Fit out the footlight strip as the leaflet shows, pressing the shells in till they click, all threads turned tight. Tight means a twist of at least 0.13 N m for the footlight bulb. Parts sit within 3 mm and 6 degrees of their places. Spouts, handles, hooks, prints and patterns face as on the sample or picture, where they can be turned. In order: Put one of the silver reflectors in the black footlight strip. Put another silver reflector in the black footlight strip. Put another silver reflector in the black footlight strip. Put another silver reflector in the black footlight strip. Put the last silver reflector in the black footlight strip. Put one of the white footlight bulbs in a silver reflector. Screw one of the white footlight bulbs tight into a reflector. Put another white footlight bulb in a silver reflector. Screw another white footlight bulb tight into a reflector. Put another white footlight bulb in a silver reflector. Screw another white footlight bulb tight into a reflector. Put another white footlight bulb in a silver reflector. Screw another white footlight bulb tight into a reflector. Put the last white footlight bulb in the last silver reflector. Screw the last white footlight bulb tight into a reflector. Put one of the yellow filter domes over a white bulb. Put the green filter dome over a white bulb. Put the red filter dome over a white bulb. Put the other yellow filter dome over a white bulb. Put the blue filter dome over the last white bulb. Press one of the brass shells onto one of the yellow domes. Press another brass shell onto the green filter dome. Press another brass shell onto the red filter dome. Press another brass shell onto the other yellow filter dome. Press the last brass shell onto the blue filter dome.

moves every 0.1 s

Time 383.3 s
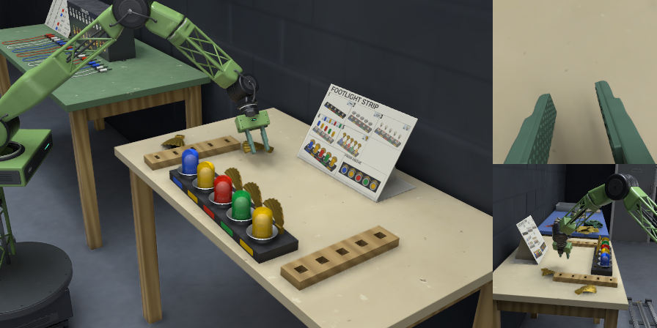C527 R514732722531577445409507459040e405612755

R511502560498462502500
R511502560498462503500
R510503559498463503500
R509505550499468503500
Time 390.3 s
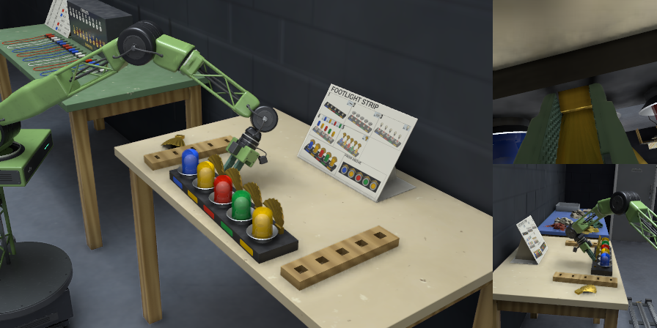C527 R480739677446578468551501414028e416634721

R496516497
R495518497
hold
R495519497502500499500
hold
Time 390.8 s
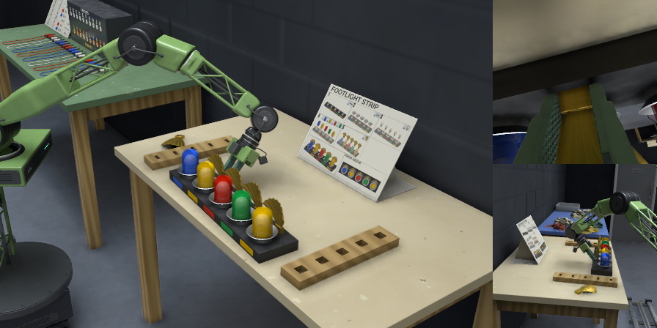C527 R480739677445577467551500414028e416634721

hold
hold
hold
R497512498
R499506499
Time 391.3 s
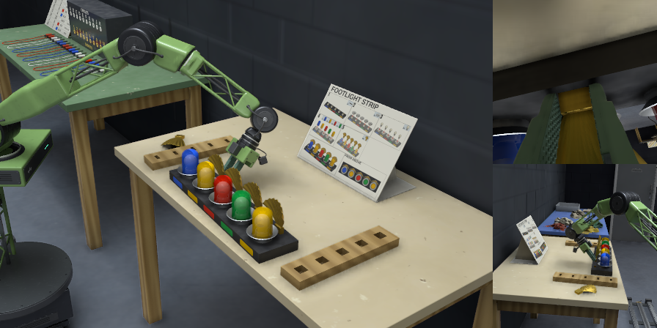C527 R480739677445577467551500414028e416634721

R500502499
R500498500
hold
hold
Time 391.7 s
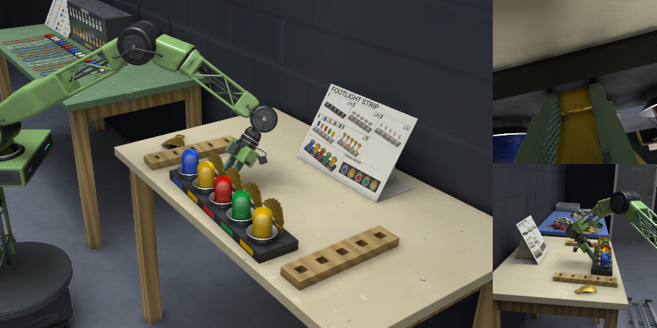C527 R480739677446578468551500414028e416633721

R500498499501500500511
hold
hold
hold
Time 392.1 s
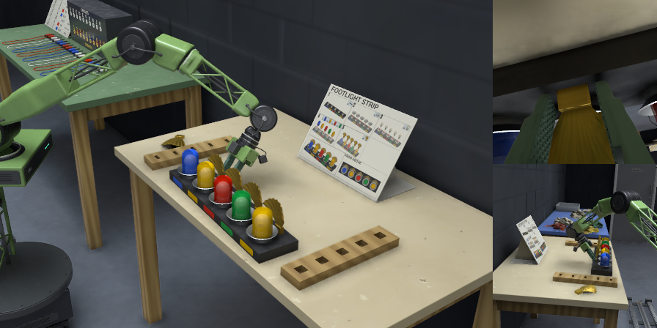C527 R480739677446578469551501414040e415633720

hold
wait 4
R501501501
hold
R500501500
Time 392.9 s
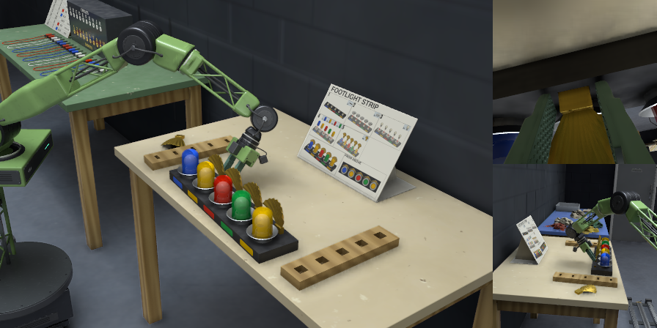C527 R480739677446578469551501414040e416633720

hold
hold
R506491504
R512482508
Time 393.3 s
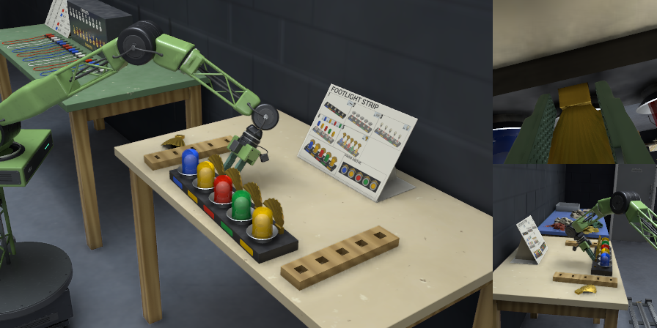C527 R482736678446578469551501414040e416633721

R510483513501502499500
R502489516503505498500
R492494527506510497500
R483498541510517495500
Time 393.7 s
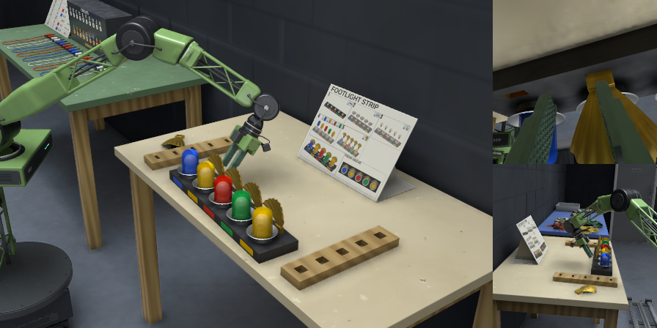C527 R481732689446582480541505409040e414630723

R475501553513524494500
R469502561514530494500
R468502565514534495500
R469501564513537498500
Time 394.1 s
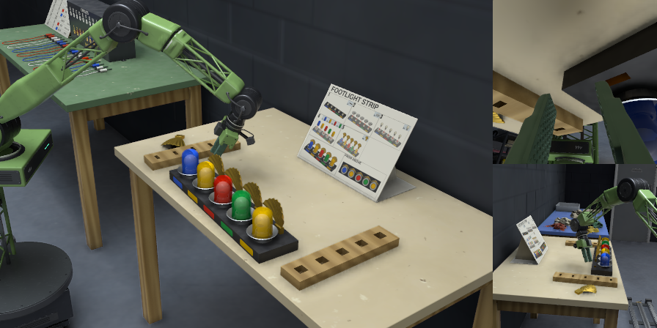C527 R468733715454587520499521402040e405616724

R469500562512538501500
R471501561510538503500
R472500558509538505500
R473500556508538507500
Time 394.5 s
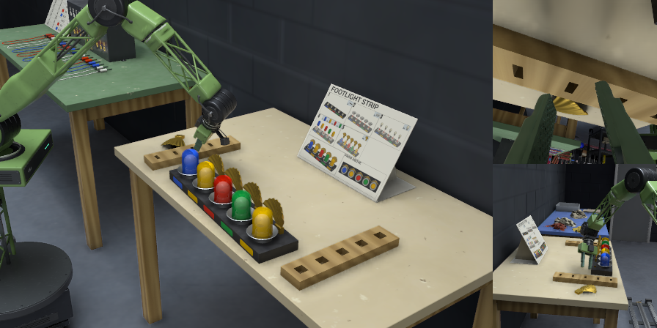C527 R456733742471580553446532422040e395604726

R474499554506538509500
R475499552505537510500
R475500549505537511500
R475501548504536513500
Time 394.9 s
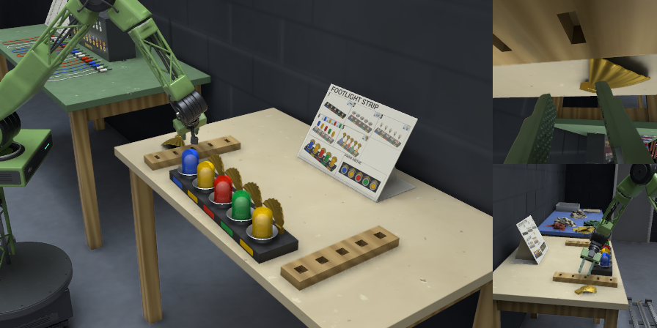C527 R446733764494572569409525466040e386593732

R476502547503535514500
R477503544503534514500
R480503537502530513500
R484505528501523511500
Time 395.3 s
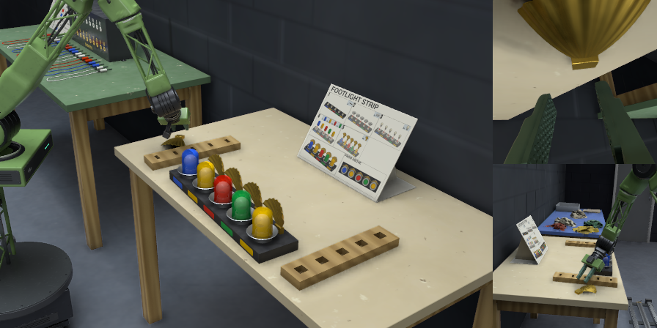C527 R437734782513571570401505513040e379586742

R490506518501515507500
R495507510501508504500
R498505504
hold
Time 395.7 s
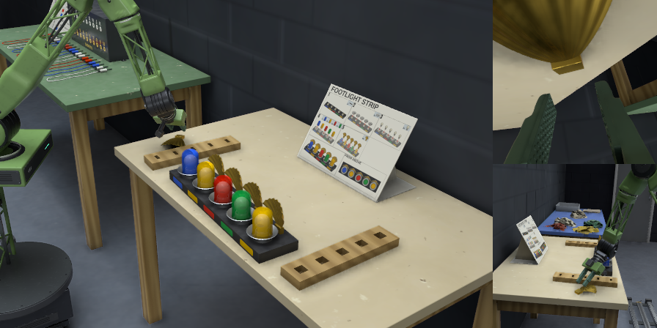C527 R435737786517571569403500524040e378586746

hold
hold
R501508501
R502515502501500499500
R502517502
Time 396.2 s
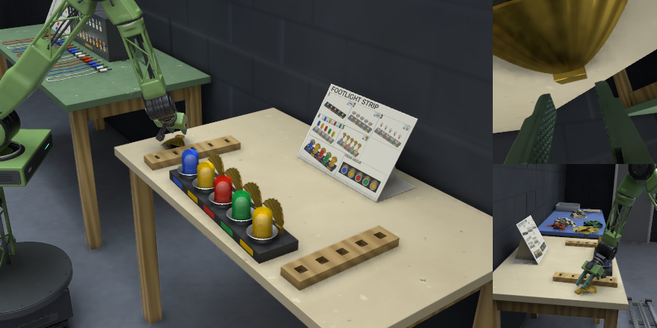C527 R435740786517570569403500524040e382588746

R500514501
R500511501
R500508501
R500504501
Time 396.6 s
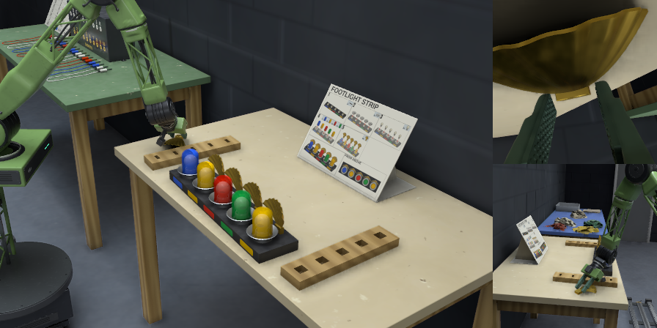C527 R435745787518570569403501524040e386592746

hold
R500500500
hold
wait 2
R500500500500500500460
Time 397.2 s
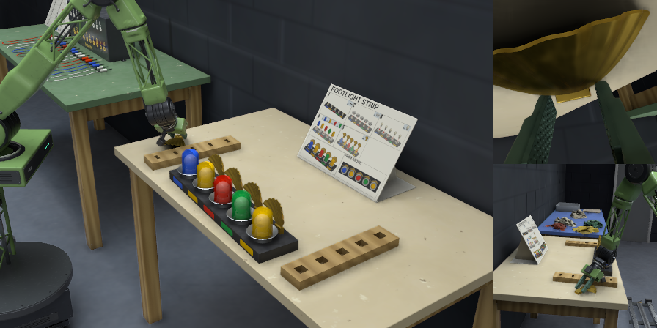C527 R435745787518570569403501524040e386592746

hold
hold
hold
hold
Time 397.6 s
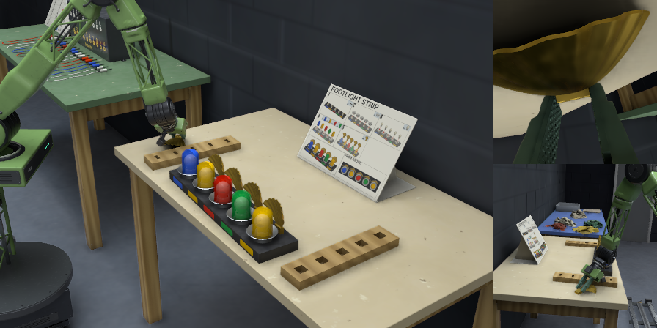C527 R435745787518570569403501524029e386592746

hold
hold
hold
R500486499500500501500
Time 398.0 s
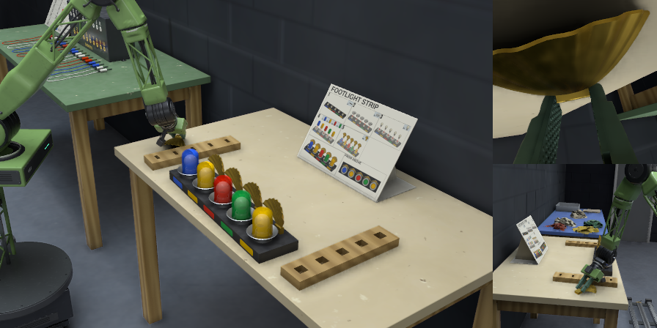C527 R435745787518570569403501524028e386592746

R501472496500500502500
R504463487501498505500
R510464476502497511500
R514473464501497516500
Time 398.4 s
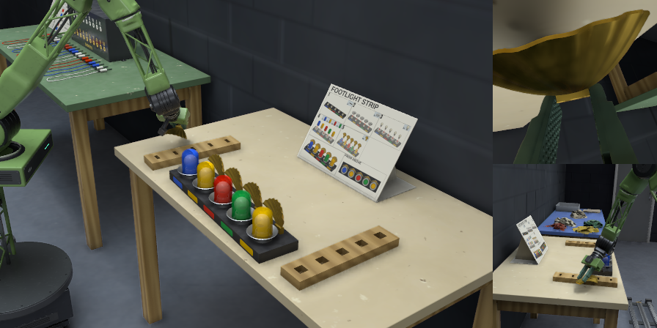C527 R437731781510570571403491522028e377585743

R516484457498497519500
R518495451493497522500
R518501448488498524500
R519504446483500523500
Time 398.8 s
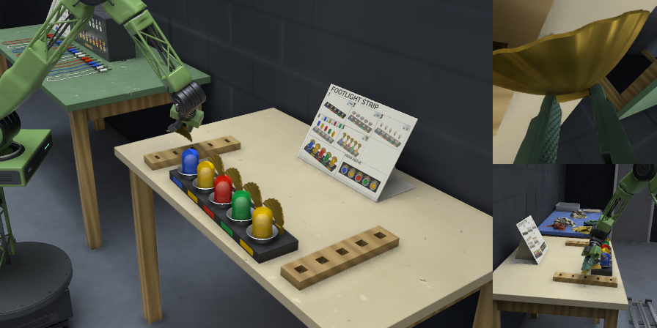C527 R444727761484575564410462521028e383590734

R519505444478502522500
R519505443473504520500
R521506444469505518500
R520505445467507514500
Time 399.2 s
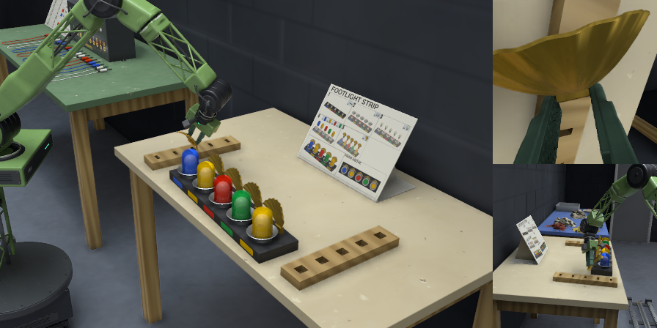C527 R452729736461585535426448543028e391599731

R520504447465509510500
R520504449464510506500
R520504452464511502500
R518504457466510499500
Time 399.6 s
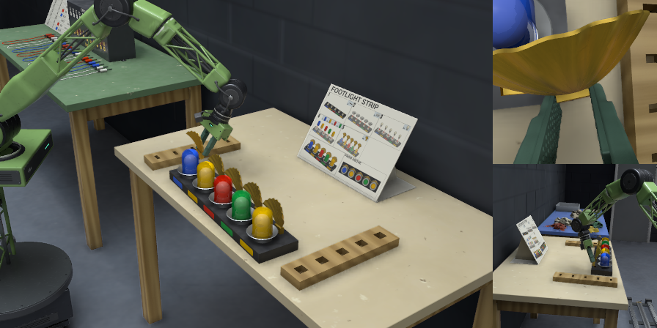C527 R461731713454589496441473576028e398606732

R515504464471509498500
R510506477481506498500
R506507488490503498500
R502505496495501499500
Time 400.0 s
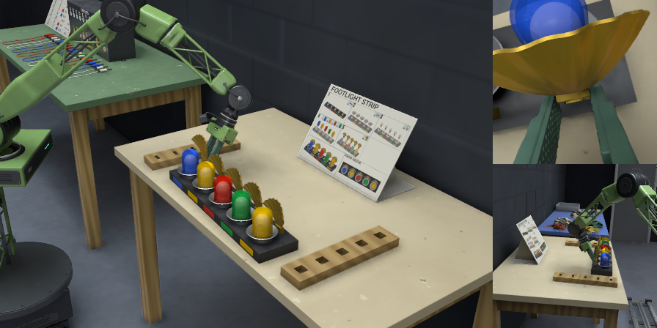C527 R465732702454585475448498585028e402610733

hold
hold
hold
R501504501
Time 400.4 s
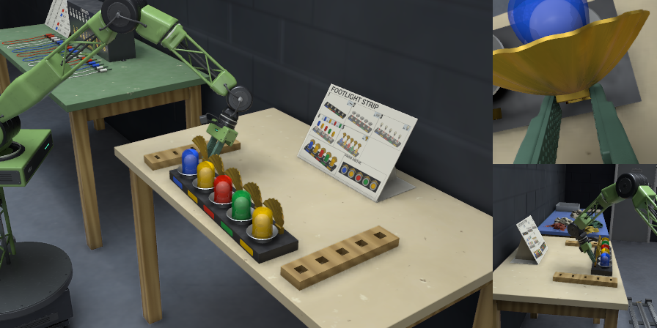C527 R465733701455585472449500586028e402611733

R501508501501500501500
R500509501
R500508500
R500508500
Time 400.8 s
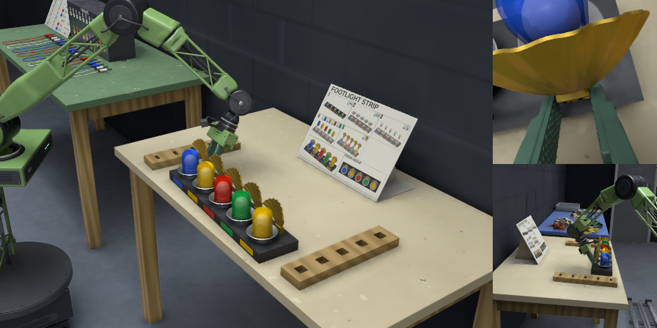C527 R465737701454585473449499586028e404613733

R500508500
hold
R500500501
hold
